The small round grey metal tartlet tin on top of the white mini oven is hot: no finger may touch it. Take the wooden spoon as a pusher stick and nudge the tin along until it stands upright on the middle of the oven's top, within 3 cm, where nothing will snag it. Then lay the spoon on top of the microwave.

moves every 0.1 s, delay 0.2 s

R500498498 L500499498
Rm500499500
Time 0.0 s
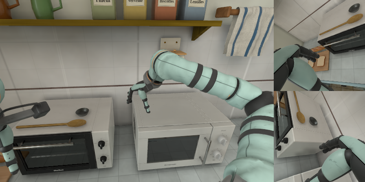C525 R500572369500600500428500569081t513490603i518589604m503590605e584550332 L433563305500600500572500431081t513510603i518411604m503411605e410502227

Ri498500500m500484499
Ri496500500m500463488 L500498498
Ri496500500m501452468
Ri497500500m502463463
Rm502482472
Rm501495487
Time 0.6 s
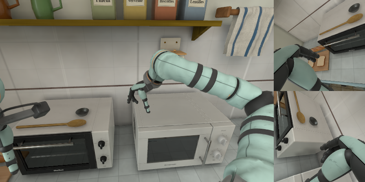C525 R500572369500600500428500569063t513490603i514589604m504541579e584550332 L433563305500600500572500431081t513510603i518411604m503411605e410502227

Rm500498494
Rm500500495
R497499498t500506501i499495501
R492500499500502500500t500509500i499490498
R485501500500503500500t500512495i500488494
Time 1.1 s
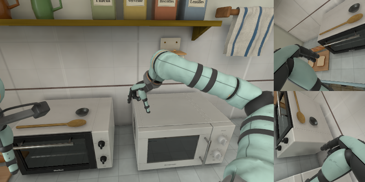C525 R500572369500600500428500569060t513490603i513589604m505536563e584550332 L433563305500600500572500431081t513510603i518411604m503411605e410502227

R482502502500505501500t500513488i500487487e489484505
R479502502501505502500t500512487i501489488e483511516
R471504502501506502500t500511491i500490493e474527525
R461506504500508501500t501511496i501490498e458531531
R452507505501510501500t501510498i500495499
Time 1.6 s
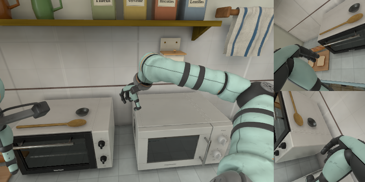C525 R491574371499600500433499574032t513508593i513569592m505537562e579545335 L433563305500600500572500431081t513510603i518411604m503411605e410502227

R448507505501511501500t501505499i501495500
R448507504501511502500
R450507503502511502500
R452507503502511502500
R452508504501511502500t499499500i500498500
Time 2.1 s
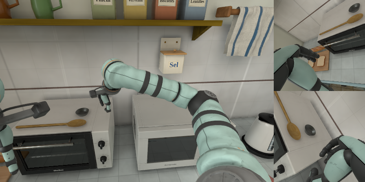C525 R465579374497600500449498586018t514518590i514560592m505537562e552558349 L433563305500600500572500431081t513510603i518411604m503411605e410502226

R451509505501511502500t500502499i501495498m500500499
R451509506501511502500t500501500i500499500m500500501
R451509506501511503500t500502500m500500501
R451509505501511503500i499503501m500500501
R451510505501511502500
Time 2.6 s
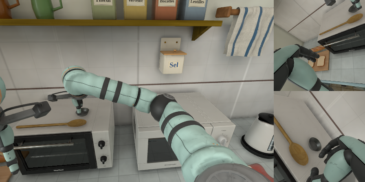C525 R435585378495600502470496595015t514519590i514558591m505537563e516562349 L433563305500600500572500431081t513510603i518411604m503411605e410502226

R453511506501510502500i500501500
R459515508501509502500
R469521511501506502500
R480522512500503502500
R491518509
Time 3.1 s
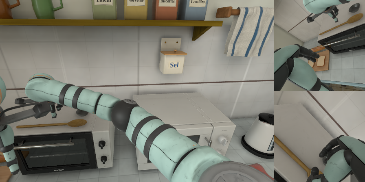C525 R412591382494600504486495599015t514520590i514559592m505537563e493561339 L433563305500600500572500431081t513510603i518411604m503411605e411502227

R498512506501501501500
hold
hold
hold
hold
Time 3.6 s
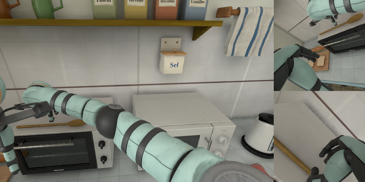C525 R408598386493600505488494599015t514520590i514559592m505537563e483561332 L433563305500600500572500431081t513510603i518411604m503411605e411502226

hold
hold
R502498497
R503497497
hold
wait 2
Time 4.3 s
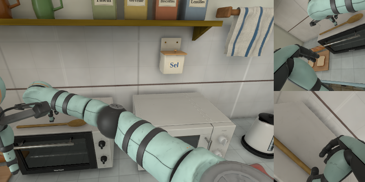C525 R408598386493600505488494599015t514520590i514559592m505537563e484562332 L433563305500600500572500431081t513510603i518411604m503411605e411502227

R501500498
R500504499
R500509500
R499515501
R499519502
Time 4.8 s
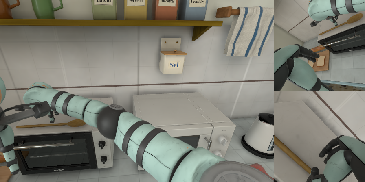C525 R408601386493600505488495599015t514520590i514559592m505537563e483563332 L433563305500600500572500431081t513510603i518411604m503411605e411502227

R500518500
R501514499
R501511498
R501509498
R502504498
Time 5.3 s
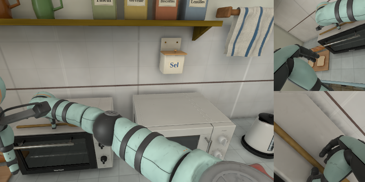C525 R407610387493600505488495599015t514520590i514559592m505537563e482565329 L433563305500600500572500431081t513510603i518411604m503411605e411502227

hold
Rt500499501
Rt500498501
Rt500501501i500497500
Rt500504501i500495500
hold
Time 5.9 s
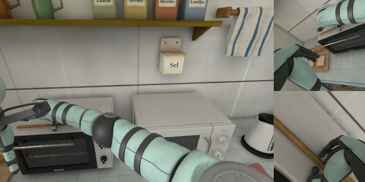C525 R407611387493600505488495599014t514521590i514559592m505537563e481566329 L433563305500600500572500431081t513510603i518411604m503411605e411502227

Ri501495500
Ri501495500
Ri501495500
Rt500502501i500495500
Rt500503501i500495500
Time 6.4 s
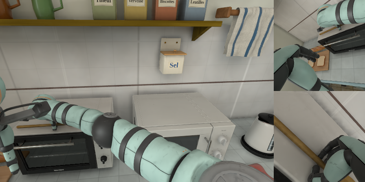C525 R407611387493600505488495599008t514524590i515552592m505537563e481567329 L433563305500600500572500431081t513510603i518411604m503411605e410502227

Rt501503501i501495500
Rt501504500i501495500
Rt501501499i501498498
Rt501505497i501494496m500500498
Rt501510495i502490493m500500497
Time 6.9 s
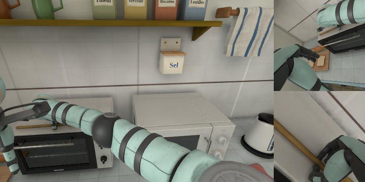C525 R407611387493600505488494599003t514526590i516547592m505537563e481566329 L433563305500600500572500431081t513510603i518411604m503411605e410502227

Rt501511495
Rt501512496i502489494m500500497
R502495499m500500497
R502490499
R502481497m500500497
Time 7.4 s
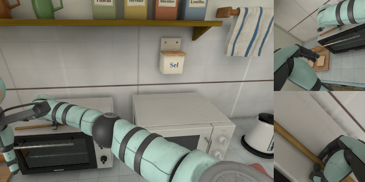C525 R407611387493600505488495599001t514528589i516546591m505537559e481566329 L433563305500600500572500431081t513510603i518411604m503411605e411502227

R503473496
R503468495
R504467494i502488492m500500498
R503474494
R502483497
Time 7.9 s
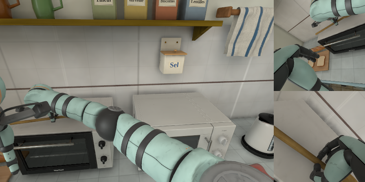C525 R408598386493600505488494599001t514528590i516546592m505537556e484562332 L433563305500600500572500431081t513510603i518411604m503411605e411502226

R501491498t503511495m500501498
hold
hold
hold
R504498498500497500500
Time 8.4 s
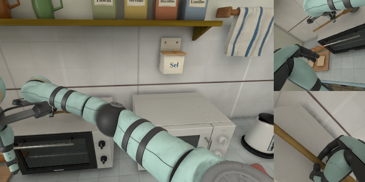C525 R408594386493600505488494599001t514528590i516546592m505538553e484560332 L433563305500600500572500431081t513510603i518411604m503411605e411502227

R508499498500494500500
R513499498500490501500e523507518
R517500499500486501500e531508521
R519500499500484501500
R520500499500483500500
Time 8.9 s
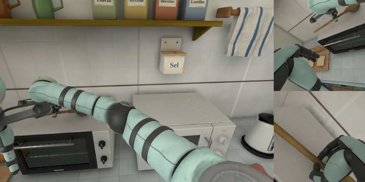C525 R413594385492600504474494596001t514528590i516546592m505538553e494563340 L433563305500600500572500431081t513510603i518411604m503411605e411502227

R520500499500483500500
R519500498500483501500
R519499498500483501500
R519499498501483500500
R519499499501483500500
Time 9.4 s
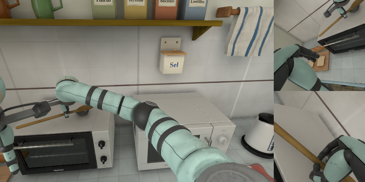C525 R423595385490599502444493583001t514528590i516546592m505538553e512568347 L433562305500600500572500431081t513510603i518411604m503411605e411502226

R519500499500483501500
R519500499500483501500
R519499499500483500500
R519500498500483500500
R519500498500483500500
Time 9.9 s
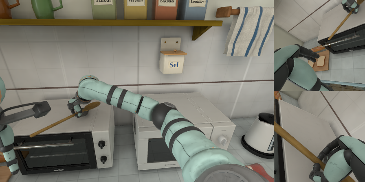C525 R433595385488599500421491560001t514528590i516546592m505538553e526570350 L433562305500600500572500431081t513510603i518411604m503411605e410502226

R518499498500483500500
R518500498500483501500
R518501498500483501500
R518502499500484500500
R513508499499487500500
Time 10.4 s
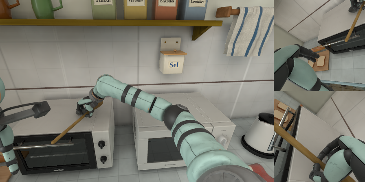C525 R443597385488599496406490532001t515528590i516546592m505538553e535572350 L433562305500600500572500431081t513510603i518411604m503411605e410502226

R507516499497490501500
R502516499497494501500
R499512499498498500500
R498505498
hold
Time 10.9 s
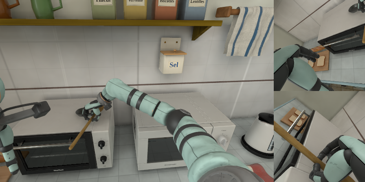C525 R447603385488599491402489517001t515528590i516546592m505538553e536576349 L433562305500600500572500431081t513510603i518411604m503411605e410502226

hold
hold
hold
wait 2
R499497499
hold
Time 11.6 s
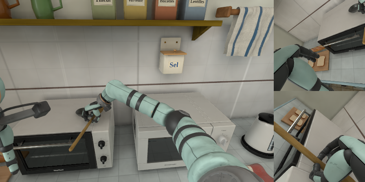C525 R447604385488599490402490517001t515528590i516546592m505538553e535577349 L433562305500600500572500431081t513510603i518411604m503411605e410502226

hold
R500498498
hold
R500502498
R500508498
R497511499
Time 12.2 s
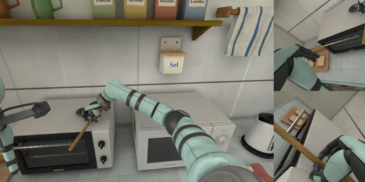C525 R446605386488599490402490517001t515528590i516546592m505538553e535577349 L433562305500600500572500431081t513510603i518411604m503411605e410502226

R491511499
R486508499
R485502500500500500500
R484498500
R483498500
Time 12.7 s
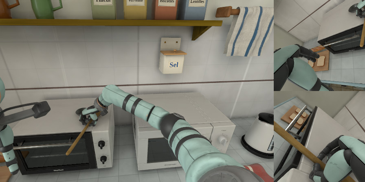C525 R442610386488599490402490517001t515528590i516546592m505538553e531579348 L433562305500600500572500431081t513510603i518411604m503411605e410502226

R482498500
R482498500
R481497501
R480497501
R480498500
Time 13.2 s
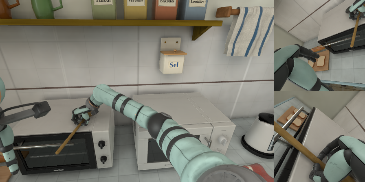C525 R432610387488599490402490517001t515528590i516546592m505538553e520578347 L433562305500600500572500431081t513510603i518411604m503411605e410502226

R481498501
R483498501
R485498500
R490497499
R496497498
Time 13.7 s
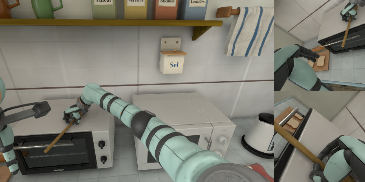C525 R421610389488599490402490517001t515528590i516546592m505538553e504573343 L433563305500600500572500431081t513510603i518411604m503411605e411502226

hold
hold
hold
hold
hold
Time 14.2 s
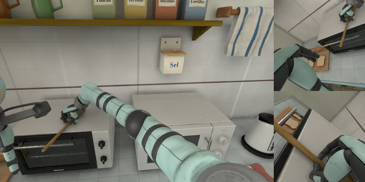C525 R420610389488599490402490517001t515528590i516546592m505538553e502572342 L433562305500600500572500431081t513510603i518411604m503411605e410502226

R501498497
hold
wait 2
R507496497
R514493496
R521485495501500500500
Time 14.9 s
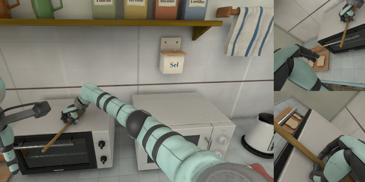C525 R420610389488599490402490517001t515528590i516546592m505538553e503573342 L433562305500600500572500431081t513510603i518411604m503411605e411502226

R525475495502500500500
R527468496502501500500
R530465498503501499500e530486510
R537473503502502499500e535487508
R544484508500504499500
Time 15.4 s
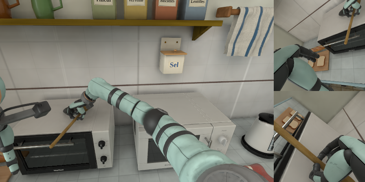C525 R433599388488599494402489518001t515528590i516546592m505538553e522572349 L433562305500600500572500431081t513510603i518411604m503411605e410502226

R549492513499506499500
R552496515499506499500t501510495
R553497516500506499500
R552497515500506499500
R552497515499506499500
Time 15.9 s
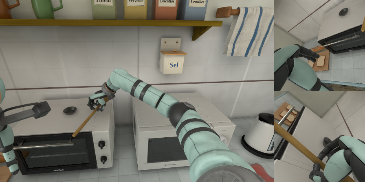C525 R458594394489599496404490527001t514528590i516546592m505538553e545569349 L433563305500600500572500431081t513510603i518411604m503411605e410502226

R552497515499506499500
R551497515499506499500
R551498515499506499500
R552498515500506499500
R552497515500506499500
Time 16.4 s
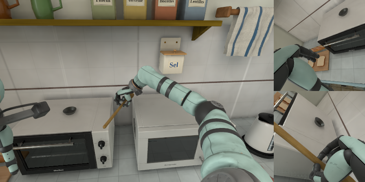C525 R484593403489599496407492537001t514528589i516546592m505538553e559566346 L433563305500600500572500431081t513510603i518411604m503411605e410502226

R552497515500506499500
R552497515500506499500
R552498515499507498500
R550498515499507498500
R546499514500506499500
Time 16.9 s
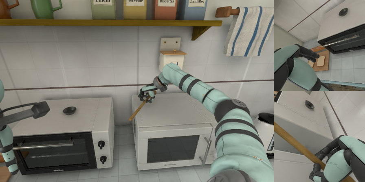C525 R516593414490599496413493548001t514528589i516546592m505538553e572561340 L433563305500600500572500431081t513510603i518411604m503411605e409502226

R541503512500505499500
R528513510500503499500
R514523509
R505527507500501499500
R500525504
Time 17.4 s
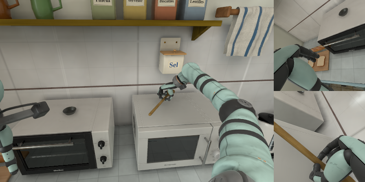C525 R536595421490599496417494556001t514528589i516546592m505538553e573562340 L433563305500600500572500431081t513510603i518411604m503411605e409502226

R499519501
R500511498500500500500
R500504497
hold
hold
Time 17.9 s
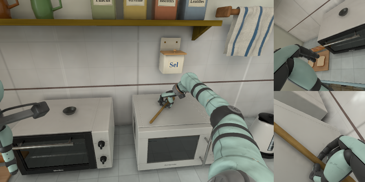C525 R537608424491599496418495557001t514528589i516546592m505538553e569568342 L433563305500600500572500431081t513510603i518411604m503411605e410502226

hold
hold
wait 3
R499497498
hold
hold
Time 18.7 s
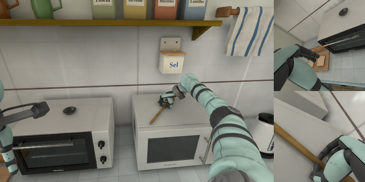C525 R537609424491599496418495557001t514528589i516546592m505538553e569568342 L433563305500600500572500431081t513510603i518411604m503411605e410502226

hold
R500499498t501505498i501494496
Rt501500500i500499500
R500499497t500499500i500501500
Rt500499500i500502500
Rt500498500i500502500
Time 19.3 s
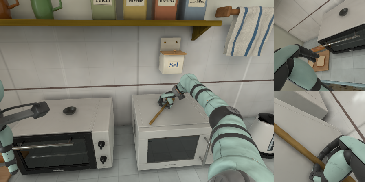C525 R537609424491599496418495557003t514527590i515546592m505538553e568569342 L433563305500600500572500431081t513510603i518411604m503411605e409502226

Rt500497500i500502499
Rt499491500i498512499m500499503
R500497498t499487500i498514499m500500505
R501492498t499487501i499511500m500500505
R501485497i499504500m500500505
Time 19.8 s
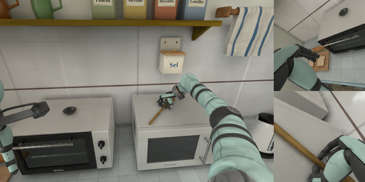C525 R537609424491599496418495557011t514521589i515554591m505537554e568569342 L433563305500600500572500431081t513510603i518411604m503411605e410502226

R500476495t501501501m500500504
R500469492t502506500m500499504
R500466485
R501465477t500504500e525476486
R501468472e527471482
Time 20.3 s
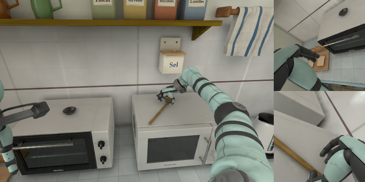C525 R537598422491600496418495557021t514515591i514561591m505537561e571564341 L433563305500600500572500431081t513510603i518411604m503411605e409502226

R501472471e524474481
R500480476e516485486
R499486484e509493492
R499493492e504498496
hold
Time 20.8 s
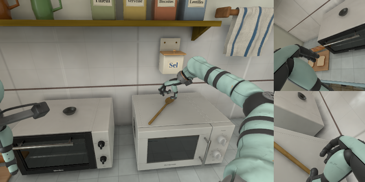C525 R537584410491600496418495557018t514518591i514561591m505536562e583551333 L432563305500600500572500431081t513510603i518411604m503411605e409502227

hold
hold
hold
hold
R501498497
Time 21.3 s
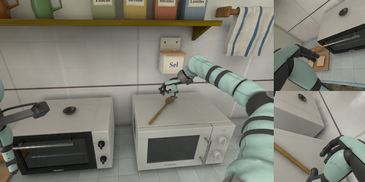C525 R537584409491600496418495557018t514518591i514561591m505536562e585550331 L433563305500600500572500431081t513510603i518411604m503411605e409502226

R501498497
hold
hold
hold
hold
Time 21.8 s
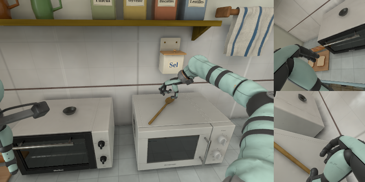C525 R537584409491599496418495557018t514518591i514561591m505536562e585550331 L433563305500600500572500431081t513510603i518411604m503411605e409502226

hold
hold
hold
hold
hold
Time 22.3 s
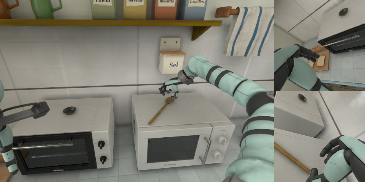C525 R537584409491599496418495557018t514518591i514561591m505536562e585550331 L433563305500600500572500431081t513510603i518411604m503411605e409502226

done
